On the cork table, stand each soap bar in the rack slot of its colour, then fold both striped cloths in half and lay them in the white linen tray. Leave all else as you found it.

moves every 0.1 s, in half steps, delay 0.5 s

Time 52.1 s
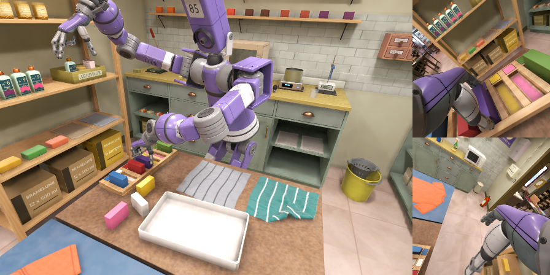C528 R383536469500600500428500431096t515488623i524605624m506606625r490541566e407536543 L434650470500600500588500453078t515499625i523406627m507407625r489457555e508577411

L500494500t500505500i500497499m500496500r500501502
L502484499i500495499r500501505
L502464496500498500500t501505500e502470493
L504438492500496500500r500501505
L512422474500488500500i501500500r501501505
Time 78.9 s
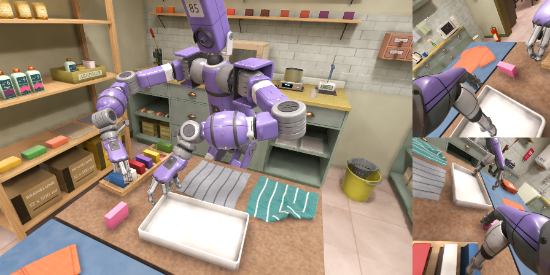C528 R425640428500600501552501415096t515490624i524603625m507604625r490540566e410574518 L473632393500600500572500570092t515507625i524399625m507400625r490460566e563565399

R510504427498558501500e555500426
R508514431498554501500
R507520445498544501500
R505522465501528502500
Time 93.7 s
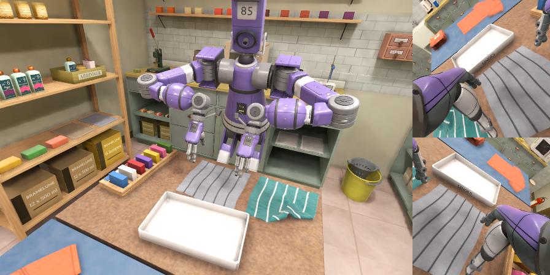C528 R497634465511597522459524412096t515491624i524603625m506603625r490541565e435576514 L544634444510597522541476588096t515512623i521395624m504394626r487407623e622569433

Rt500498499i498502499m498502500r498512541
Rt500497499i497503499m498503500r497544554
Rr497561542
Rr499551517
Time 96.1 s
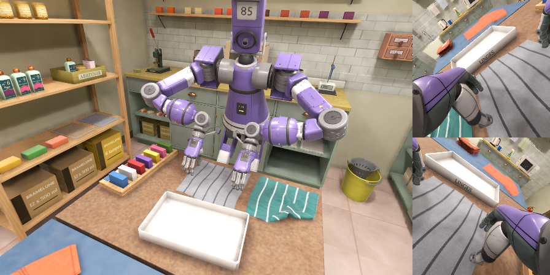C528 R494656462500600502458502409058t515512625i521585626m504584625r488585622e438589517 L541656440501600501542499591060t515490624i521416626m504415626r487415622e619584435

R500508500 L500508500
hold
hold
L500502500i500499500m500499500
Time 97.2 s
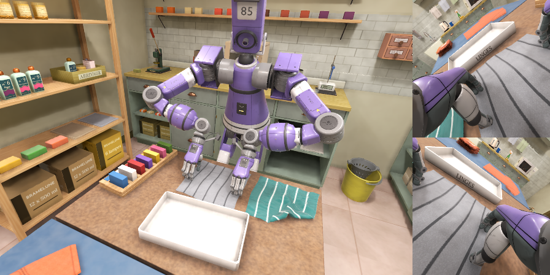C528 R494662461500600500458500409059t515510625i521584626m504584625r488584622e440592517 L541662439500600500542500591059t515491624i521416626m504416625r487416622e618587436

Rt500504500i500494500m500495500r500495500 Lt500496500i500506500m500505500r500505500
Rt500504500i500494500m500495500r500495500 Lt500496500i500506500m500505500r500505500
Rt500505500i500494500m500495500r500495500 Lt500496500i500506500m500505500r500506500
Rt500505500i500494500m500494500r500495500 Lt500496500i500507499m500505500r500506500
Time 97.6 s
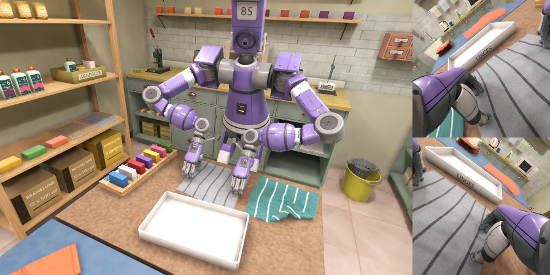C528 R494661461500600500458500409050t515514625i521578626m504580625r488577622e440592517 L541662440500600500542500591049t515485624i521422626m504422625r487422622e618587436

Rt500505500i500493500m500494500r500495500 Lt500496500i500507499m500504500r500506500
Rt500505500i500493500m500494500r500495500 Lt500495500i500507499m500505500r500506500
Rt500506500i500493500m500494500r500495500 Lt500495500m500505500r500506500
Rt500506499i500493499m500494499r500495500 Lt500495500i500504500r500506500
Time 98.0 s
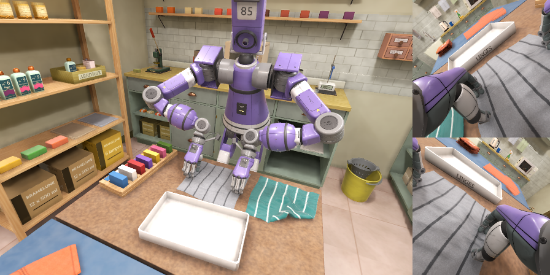C528 R494661461500600500458500409041t515518625i521571626m504576626r488571622e440591517 L541662439500600500542500591039t515481624i521426626m504428625r487428622e618587436

Rt500506499i500491499m500494499r500495500 Lt500495500m500505500r500506500
Rt500506500i500492499m500494500r500495500 Lt500494500i500503501m500505500r500506500
Ri500494500m500495500r500495500 Lt500494500i500504501m500505500r500506500
R498502501500500500500t500504500i500494500m500495500r500495500 Lt500494500i500505500m500506500r500506500
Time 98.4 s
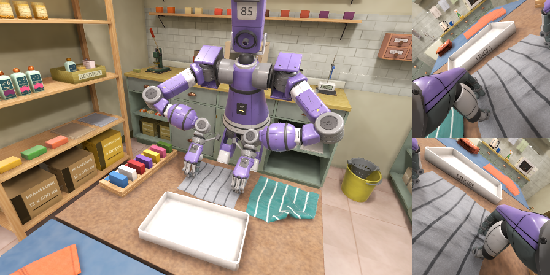C528 R494661461500600500458500409032t515522625i521565626m504572626r488566622e440591517 L541662440500600500542500591031t515478625i521433625m504432625r487435622e618587436

Rt500505500i500494500m500494500r500495500 Lt500493499i500507499m500506499r500506500
Rt500506500i500493499m500494500r500495500 Lt500493499i500508499m500506499r500506499
Rt500505500i500493498m500494500r500495500 Lt500494500i500506500m500506500r500505499
R501502502t500506499m500494499r500495500 Li500505500
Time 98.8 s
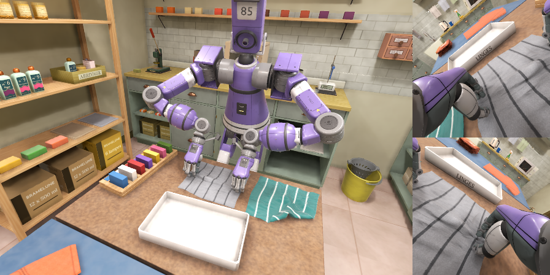C528 R494661461500600500458500409016t515529624i521556626m504565626r488559622e440591517 L541662440500600500542500591020t515472625i521437626m504437626r487443622e618587436

Rt500507499m500494499r500495500 Lt500495500i500506500m500505500r500502500
Rt500507500m500494500 Lt500494499i500506499m500506499
Rt500507500 Lt500494500i500506499m500506500
Rt500508499m501494499 Lt500495500m500506500
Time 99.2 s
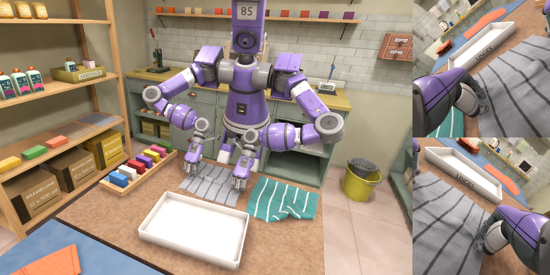C528 R494661461500600500458500409008t515533625i521552626m504560626r488554622e439591518 L541662439500600500542500591008t515466624i521443625m504443625r487450622e618587436

Rt500510499m501498499 Lt500493500i500503499
Rt501508498i500499500m501497499 Lt500494499i499503499m500502499
Rt501512496i500496499m500496498 Lt501492497i499506498m500503498
Rt501513496m500494498 Lt501490497i499508497m500505498
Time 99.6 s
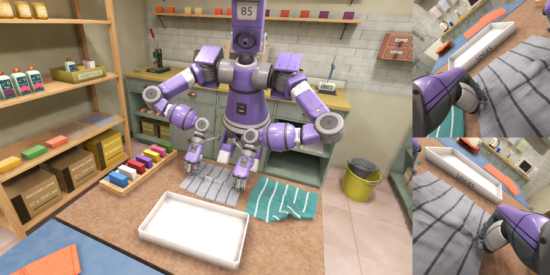C528 R494661461500600500458500409000t515536625i521546624m503554626r488548622e440592518 L541661439500600500542500591000t515460625i521448626m504447626r487453621e618587436

hold
hold
R498502501 L501500502
R498496501 L501496502
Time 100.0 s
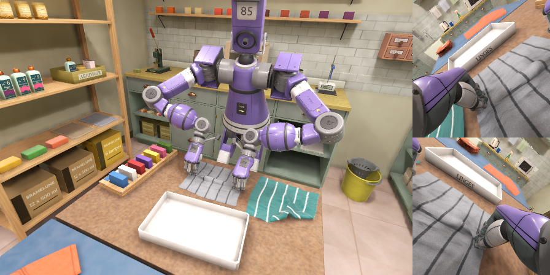C528 R494661461500600500458500409000t514538626i521548625m504553626r488547622e440591518 L541661439500600500542500591000t515458626i522449626m504450627r487453621e618587436

R498484501 L500484500
R500474500 L499472498
R500468500 L500466500t501491497
R499464498e493480495 L502466499e502478493
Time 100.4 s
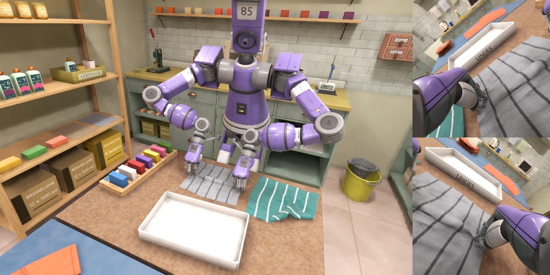C528 R494661461500600500458500409000t513540626i522546624m504551626r488547622e440591517 L541661439500600500542500591000t515457625i522449626m504452626r487453621e618587436

R500472497e495482494 L500472500t500498499i499503499m500499499r500498500
R500484500t502503499i499503501m500502500r500503500 L500484500t500500499i499501499m500497499r500496500
hold
R500498500 L500498500t500498499
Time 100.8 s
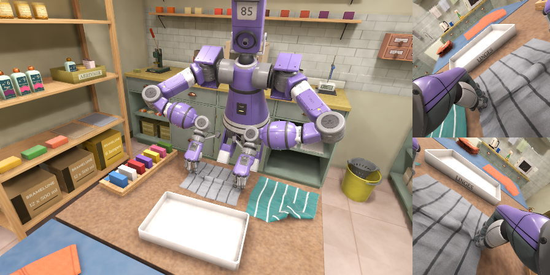C528 R494657462500600500458500409000t513541625i522547624m504549625r488547622e439590518 L541657440500600500542500591000t515457625i522449626m504452626r487453621e619585436

Rt502504499m500499500 Lt501495499i499503499m501500500
Rt502505498i500499499m500499500 Lt501494498i499504499m501501500
hold
Lt501496499i500504499
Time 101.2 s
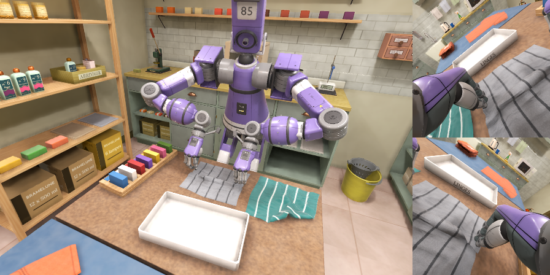C528 R494652461500600500458500409000t513540625i522548625m504549625r488548622e438587517 L541652440500600500542500591000t515458625i522449626m503451625r487452621e619582435

Rt502505499
Ri500501500
Rt501505499i500502500 Lt501497499i500503499
Rt501504499
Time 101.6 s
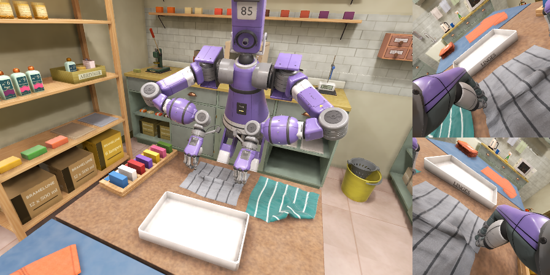C528 R494652461500600500458500409000t514541625i521549625m504550625r488550622e438587517 L541652439500600500542500591000t515457625i521448626m504449625r487449621e619582435

Ri501502500
Li499503499
Lt500496499
Rt501503499i500503501
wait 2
Rt501504499i500501500
hold
Lt501497499i500503499
hold
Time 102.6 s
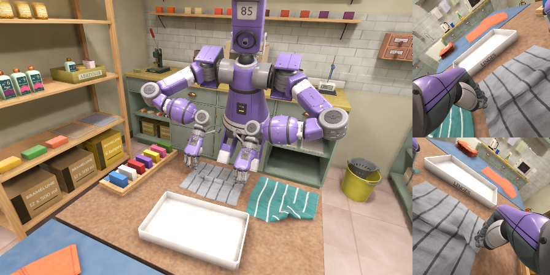C528 R494652461500600500458500409000t513540625i521548625m504550625r488550622e438587517 L541652440500600500542500591000t515458625i521448626m504450625r487449621e619582435

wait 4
Rt501503499
hold
hold
Rt501504499 Li500502499
hold
hold
Lt500496498
Li499503499
hold
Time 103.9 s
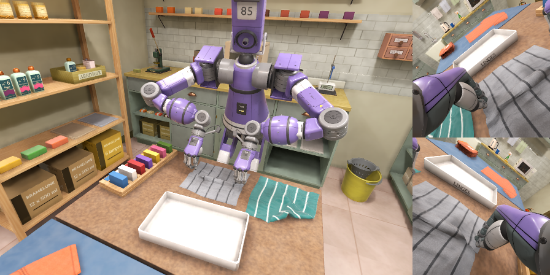C528 R494652461500600500458500409000t513540625i521548625m504550625r488550622e438587517 L541652440500600500542500591000t515458625i521448626m504450625r487449621e619582435

Lt500495499i499504499
Li500504499
hold
Rt501503499 Lt501497499i500503499
Li500502499
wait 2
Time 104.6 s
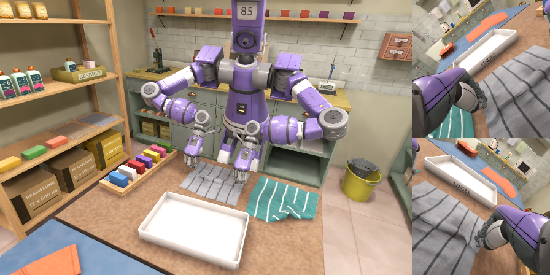C528 R494652461500600500458500409000t513540625i521548625m504550625r488550622e438587517 L541652440500600500542500591000t514458624i521448626m504450625r487449621e619582435

Rt501504499 Lt500496498i499503499
hold
hold
Lt501495499i500504499
hold
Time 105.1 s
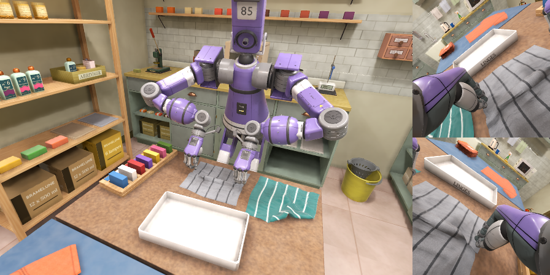C528 R494652461500600500458500409000t513540625i521548625m504550625r488550622e438587517 L541652440500600500542500591000t515458625i522448626m504450625r487449621e619582435

hold
Lt500496499i499503499
Lt500497499i499502499
Ri501503501
hold
Ri501503500 Li500503499
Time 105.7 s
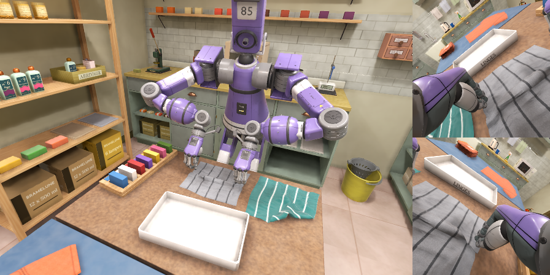C528 R494652461500600500458500409000t513540625i521548625m504550625r488550622e438587517 L541652440500600500542500591000t515458625i521448626m504450625r487449621e619582435

Lt501496498
Rt501503499
Ri500502500
Lt500495499
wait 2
Lt501496499
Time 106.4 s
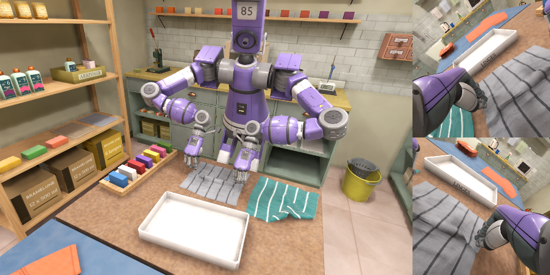C528 R494652461500600500458500409000t513540625i522549625m504550625r488550622e438587517 L541652440500600500542500591000t515458624i522448626m504450625r487449621e619582435

hold
Rt501499499i501506501m500503500r499504500 Lt500501500i500499500m499497500r500496501
Rt501489500i502516502m500509500r499511500 Lt500512501i501486502m500492500r500491500
Rt501479500i502523502m500519501r500521500 Lt500522500i501480500m500480501r500480501
Rt501479500i500523499m500522500 Lt500523499i500480499m500479500
Rr501511500 Lt500515499i499487498r501490500
Ri498507499r500507500 Li499494499m500492499r500492499
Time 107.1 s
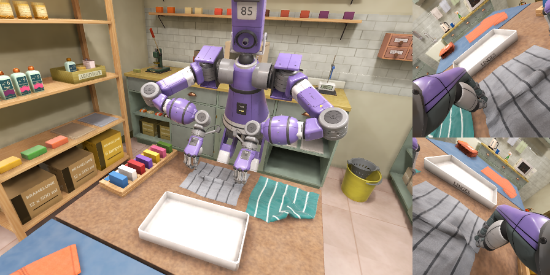C528 R494652461500600500458500409000t513540625i521549625m504550625r488550622e438587517 L541652440500600500542500591000t515457624i522448626m504450625r487449621e619582435

Rt500499500
hold
hold
hold
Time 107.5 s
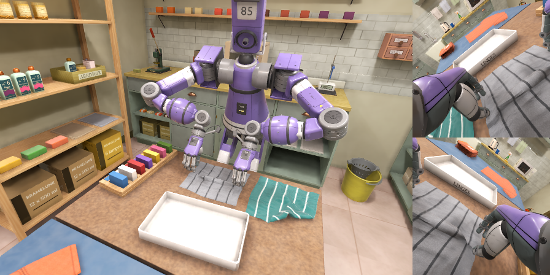C528 R494652461500600500458500409039t514519624i522573626m504572625r488571622e438587517 L541652440500600500542500591037t515480624i522427626m504428626r487430622e619582435

hold
R504506502500498500500 L499506506500498500500
R508514504 L500516510500496500500
R512528505500496500500 L500530516500494500500
R512538505500494500500 L501538517500494500500
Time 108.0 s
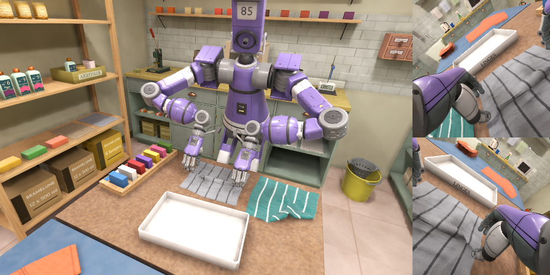C528 R494652461500600500458500409042t515518624i521576626m504575625r487575622e438587517 L541652440500600500542500591042t515482624i521425625m504425625r487425622e619582435

R507536505 L500536510
R503528503 L500528503
R500518500 L501518502
R500508500 L500508500
R500504500 L500504500
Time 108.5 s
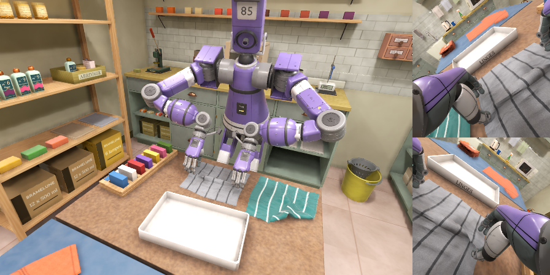C528 R495655462500600500460500408042t515518624i521576626m504575625r487575622e439589517 L541656442500600500540500592042t515482624i521425625m504425625r487425622e618585435

R500504500500500500500t501501500i500500499
Lt501499500
hold
Lm500499501
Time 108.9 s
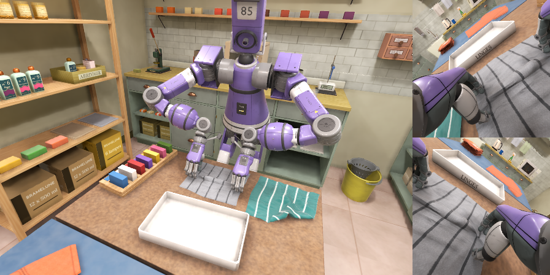C528 R496662463500600500461500408042t514518624i521575626m504575625r487575622e440592518 L541662443500600500538500592042t515482624i521425625m504425625r487425622e617589437

R499502498 L500502500i499499500
R499500498t501503500i500498500m500498500r500496500 L500500500t501497500i500502500m500502500r500503500
Rt501505500i500496500m500496500r500494500 Lt500495500i500504500m500505500r500505500
R500500500
Rt500505500i500497501m500496501r500494500 Lt500496500i500504500m500505500r500505500
Rt500505500i500497501m500496501r500494500 Lt500496500i500504500m500505500r500505500
Rt500505500i500496500m500495500r500494500 Li500504500m500505500r500505500
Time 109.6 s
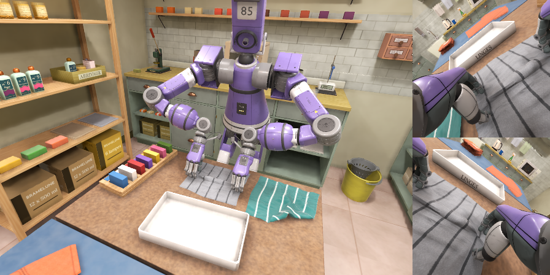C528 R496662463500600500461500408042t515518624i521575625m504575625r487575622e440592518 L541662443500600500538500592041t515481624i521425625m504425625r487425622e617589437

Rt500505500i500494500m500494500r500494500 Lt500496500i500505500m500505500r500505500
Rt500505500i500494500m500494500r500494500 Lt500496500i500505500m500505500r500505500
Rt500505500i500495500m500494500r500494500 Lt500496500i500505500m500505500r500505500
Rt500505500i500494500m500493499r500494499 Lt500496500i500505500m500505500r500505500
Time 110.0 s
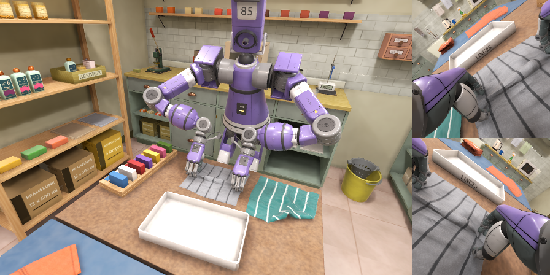C528 R496661463500600500461500408035t515521625i521571625m504571626r487568622e440592518 L541662443500600500538500592032t515477624i521429625m504430625r487431622e617589437

Rt500505500i500494500m500493499r500494499 Lt500496500i500505500m500506500r500505500
Rt500505500i500494500m500494500r500494500 Lt500496500i500505500m500506499r500505500
Rt500506500i500493500m500495500r500495500 Lt500496500i500505500m500507499r500505500
Rt500507499i500493499m500494499r500495500 Lt500496500i500505500m500506499r500505500
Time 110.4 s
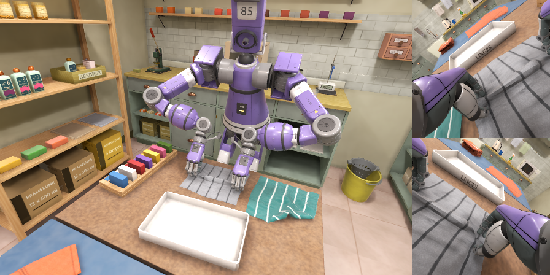C528 R496661463500600500461500408022t515528625i521564626m504566626r487559622e440592518 L541662443500600500538500592022t515472624i521435625m504434626r487438622e617589437

Rt500507499i500492499m500493499r500494500 Lt500496500i500506500m500505500r500505500
Rt500508499i500492499m500494499 Lt500495500i500507499m500505500r500505500
Rm500495500 L501502502t500495500i500508499m500505500r500505500
Rt500506500i500493498m500494500 Lt500495500i500508499m500505500r500505500
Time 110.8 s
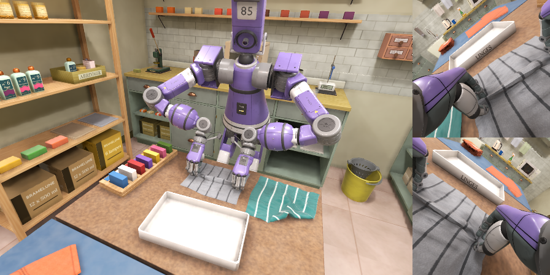C528 R496661463500600500461500408013t515531625i521560626m504560626r487554622e440592518 L541662443500600500538500592013t515468624i521441626m504439626r487443622e617589437

Rt500502499 Lt500494500i500507499m500505500
Rt500505499i500496499m501498499 Lt499493500i499507498m500506500
Rt501511497i499494498m501496498 Lt500495499m500503499
Ri499494498 Lt500489496i499508497m501504497
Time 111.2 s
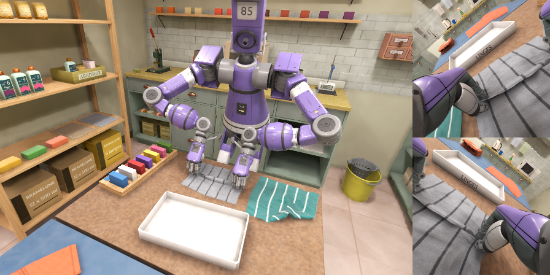C528 R496661463500600500461500408002t515536625i521553626m503554626r487548622e440592518 L541662443500600500538500592003t515464625i521445626m504446625r487449622e617589437

Li499509497m501505497
hold
Lt500489497i499508497
hold
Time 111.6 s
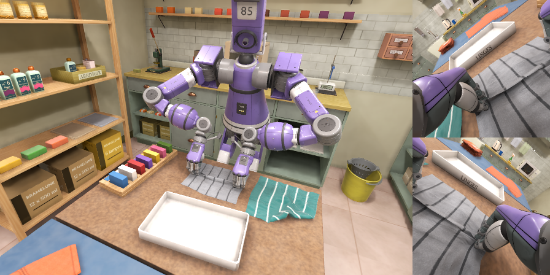C528 R496661462500600500461500408001t515536626i522551626m504552626r487547622e440592518 L541661443500600500538500592000t515463626i522448626m503448627r487453622e617589437

hold
R500500500e499494496 L501500502
R500496500 L501496502
R500486500t500511497 L502486499
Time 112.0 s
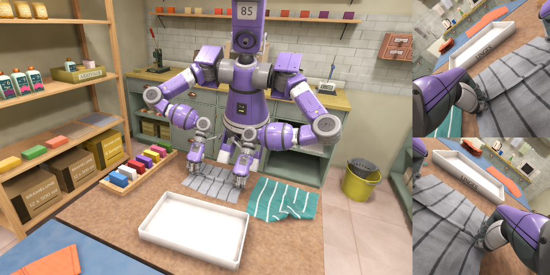C528 R496661463500600500461500408000t515536626i522551626m504553627r487547622e440592518 L541661443500600500538500592000t515463625i521450626m504448626r487453622e617589437

R500474500i499493498 L500474497e499482493
R500466500 L499466498
R498464501 L498464501
R498472501 L500472500
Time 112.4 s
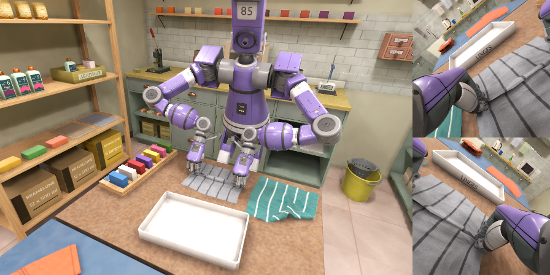C528 R496661463500600500461500408000t515537626i522551626m504552626r487547622e440591517 L541661443500600500538500592000t515463626i522450625m504449626r487453622e617589437

R500484500 L500484500
hold
R500498500 L500498500
hold
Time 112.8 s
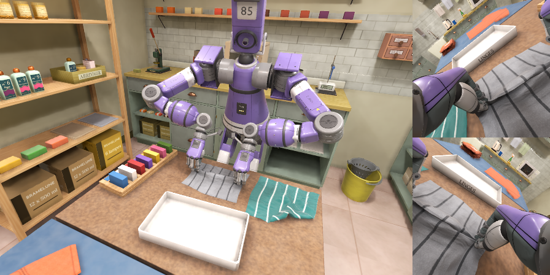C528 R496655463500600500461500408000t515536626i521550626m504551626r487547622e439590517 L541656443500600500538500592000t515463626i522450625m504450626r487453622e617586436

hold
hold
hold
hold
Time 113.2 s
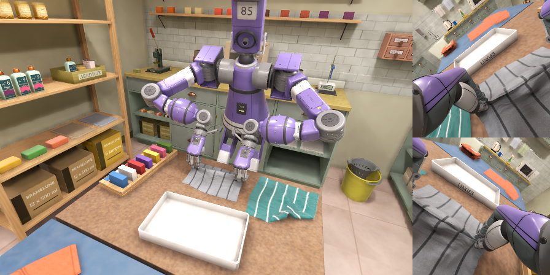C528 R496652463500600500461500408000t515536626i521550626m504551626r487547622e438588517 L541652443500600500538500592000t515463626i522450625m504450626r487453622e618584435

R499494496 L500494497
R498484494 L499484493
R493466488497500503500e494478492 L496466485497500500500
R490448482494500502500e491468492 L493448479494500502500
R488432476494500502500 L492432475494500502500
R486426473494500502500 L491426471494500502500e504454489
R482428466493500504500 L489428465493500504500e502454490
R481432456491498505500 L487432456490498503500e504460492
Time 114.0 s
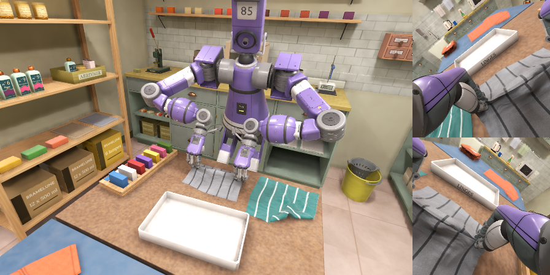C528 R496650462500600500461500408000t515536626i521550626m504551626r487547622e438587517 L541651442500600500538500592000t515463626i522450625m504450626r487453622e618584435

R477448438487496506500 L487448443485496504500e502474496
R475464422482496507500 L484466430482494507500e502484499
R473484414479494509500 L483486426481494508500e497496500
R470498408476494509500 L482498422478494508500e494506499
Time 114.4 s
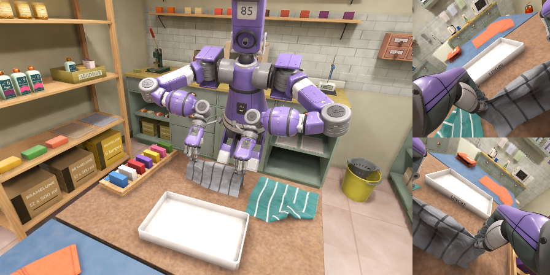C528 R493635456498600494461494408000t515536626i521550626m504551626r487547622e436578515 L539635436498600495538505592000t515463626i522450625m504450626r487453622e619574433

R471514412478494508500 L482514422478494508500e492516499
R472524416482496507500 L479526421479496507500e486518499
R473536424487498506500 L480536426485498504500e482522500
R473542429488500505500 L480542428488500505500e482522500
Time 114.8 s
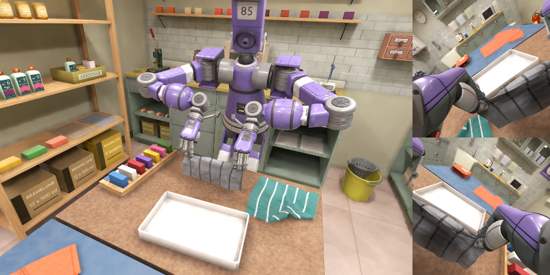C528 R489625442494598484464483408000t515536626i521550626m504551626r487547622e436574512 L535625423494599484535517592000t515463626i522450625m504450626r487453622e619569432

R475544438491500502500 L481544436493500504500
R477544441 L482542440
R476540442498500501500 L483540442
R477540444e524512470 L483540442
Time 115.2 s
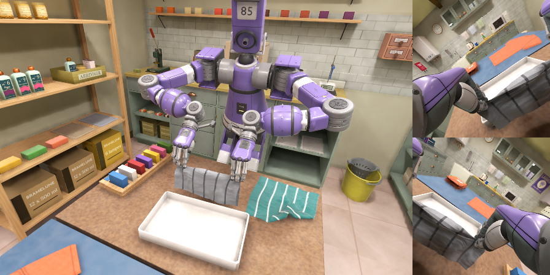C528 R483628422490595470469468410000t515536626i521550626m504551626r487547622e439577507 L530628406490595470531532590000t515463626i522450625m504450626r487453622e616573431

R478542445501500502500e527510467 L484542443502500499500
R479540450e529512469 L487540446
R480540451503500500500 L486540449502500499500
R480542454504500499500 L487544453503500497500e463512499
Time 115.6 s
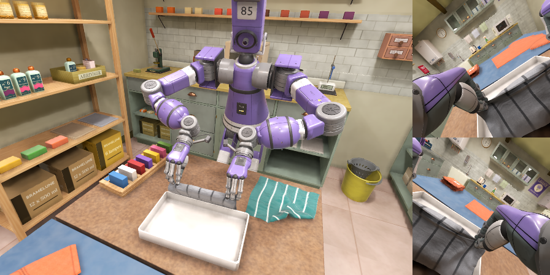C528 R479635410489593466470464412000t515536626i521550626m504551626r487547622e442581503 L526635394488593466530536588000t515463626i522450625m504450626r487453622e612576431

R483540457506500498500 L487542456506500498500
R484540462506500498500 L488540458506500498500
R483538464504500499500 L491538464506500498500
R484538469504500499500 L492534465504500499500
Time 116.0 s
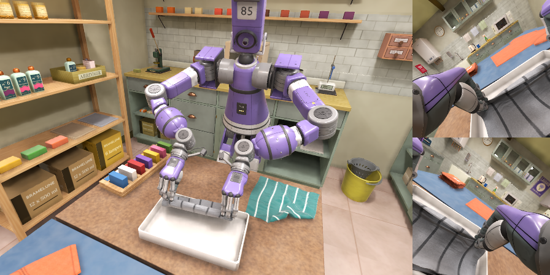C528 R475643398489594467470465411000t515536626i521550626m504551626r487547622e448583497 L522643382488594467530535589000t515463626i522450625m504450626r487453622e605579431

R487532472506500501500 L493532470503500497500
R488530476506500501500 L494530474503500497500
R490520485 L498520481503500497500
R494514492 L500514490
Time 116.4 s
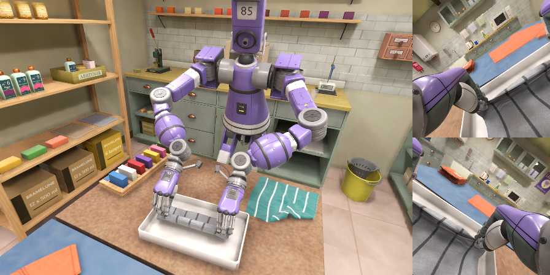C528 R472651389490595470469469410000t515536626i521550626m504551626r487547622e455586490 L519651373490595471531531590000t515463626i522450625m504450626r487453622e597582431

L502508496
R496510501
hold
hold
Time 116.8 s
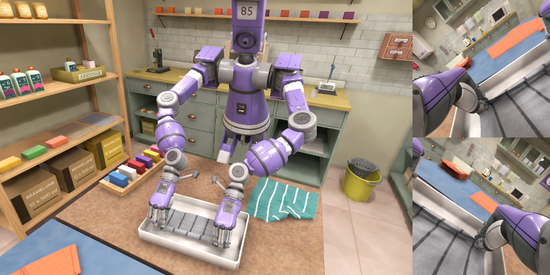C528 R469658382491596474469473409000t515536626i521550626m504551626r487547622e465588484 L517658366491596474531527591000t515463626i522450625m504450626r487453622e589585432

hold
R497506503 L504506499
hold
Rt500508497i499497499m500500499r500503500 Lt500492497i499503499m500499499r500497500
